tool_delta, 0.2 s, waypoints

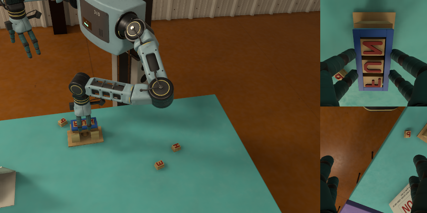R -475 771 1073, 0 100 0, 72 0 -70, 112, tips 19 -66 131, 19 66 131, -19 66 131, -19 -66 131. L -229 1014 892, -2 100 2, 26 2 -97, 46, tips 19 30 131, 19 -32 131, -19 -31 131, -19 31 131. Base. Camera 1110, 7 70 71, 100 -9 0

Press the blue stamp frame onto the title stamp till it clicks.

R500500500500500500500 L498498506500501500484t500489498i500517496m500518496r500485496 B500500500
